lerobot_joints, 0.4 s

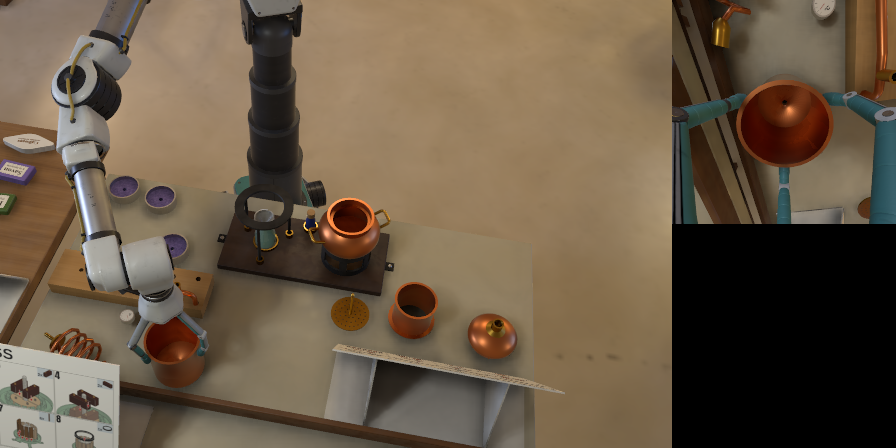R joints 55 40 -61 45 -113 75 68, 629 -383 110, 0 0 -100, -40 92 0, 106, tips 0 -57 199, 52 30 200, -53 31 200. Torso joints 486. Base. Camera 1334 -332 1365, -57 23 -79, 31 95 6
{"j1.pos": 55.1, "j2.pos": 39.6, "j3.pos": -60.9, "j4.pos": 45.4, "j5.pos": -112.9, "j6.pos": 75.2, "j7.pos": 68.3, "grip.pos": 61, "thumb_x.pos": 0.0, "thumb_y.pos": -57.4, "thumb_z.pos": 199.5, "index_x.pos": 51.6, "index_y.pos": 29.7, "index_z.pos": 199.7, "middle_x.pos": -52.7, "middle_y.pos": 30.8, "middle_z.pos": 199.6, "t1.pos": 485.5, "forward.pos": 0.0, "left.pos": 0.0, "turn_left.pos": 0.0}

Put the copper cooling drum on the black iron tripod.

{"j1.pos": 55.4, "j2.pos": 41.2, "j3.pos": -60.8, "j4.pos": 48.4, "j5.pos": -112.5, "j6.pos": 76.3, "j7.pos": 69.4, "grip.pos": 49, "thumb_x.pos": 0.0, "thumb_y.pos": -22.3, "thumb_z.pos": 194.3, "index_x.pos": 8.3, "index_y.pos": 4.9, "index_z.pos": 191.4, "middle_x.pos": -8.9, "middle_y.pos": 4.0, "middle_z.pos": 191.3, "t1.pos": 485.5, "forward.pos": 0.0, "left.pos": 0.0, "turn_left.pos": 0.0}
